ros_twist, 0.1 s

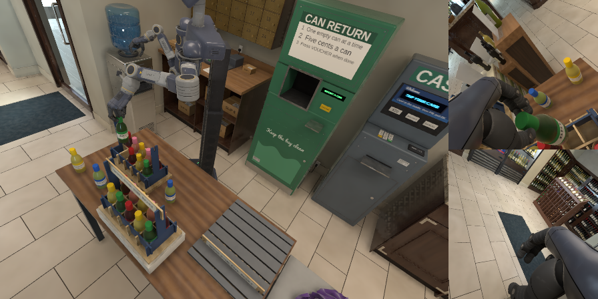R 422 -408 346, 24 -1 -97, 97 -3 24, 38, tips 15 20 124, 24 73 125, 7 74 125, -10 40 66, -21 39 60. L 431 367 329, 0 -1 -100, -76 -66 0, 19, tips 15 -28 124, 25 -61 125, 6 -63 125, -10 -43 56, -22 -42 51. Base. Camera 185 1314 1013, -24 -70 -67, -97 18 15

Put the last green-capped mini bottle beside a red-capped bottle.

right_twist: {linear: {x: 0.000, y: 0.000, z: 0.000}, angular: {x: 0.00, y: 0.00, z: 0.00}}
right_gripper: {position: 0.039}
right_thumb: {thumb_x: 0.000, thumb_y: 0.000, thumb_z: 0.000}
right_index: {index_x: 0.000, index_y: 0.000, index_z: 0.000}
right_middle: {middle_x: 0.000, middle_y: 0.000, middle_z: 0.000}
right_ring: {ring_x: 0.000, ring_y: 0.000, ring_z: 0.000}
right_little: {little_x: 0.000, little_y: 0.000, little_z: 0.000}
left_twist: {linear: {x: 0.000, y: 0.005, z: -0.092}, angular: {x: 0.00, y: 0.00, z: 0.00}}
left_gripper: {position: 0.004}
left_thumb: {thumb_x: 0.000, thumb_y: 0.000, thumb_z: 0.000}
left_index: {index_x: 0.000, index_y: 0.000, index_z: 0.000}
left_middle: {middle_x: 0.000, middle_y: 0.000, middle_z: 0.000}
left_ring: {ring_x: 0.000, ring_y: 0.000, ring_z: 0.000}
left_little: {little_x: 0.000, little_y: 0.000, little_z: 0.000}
cmd_vel: {linear: {x: 0.000, y: 0.000}, angular: {z: 0.00}}
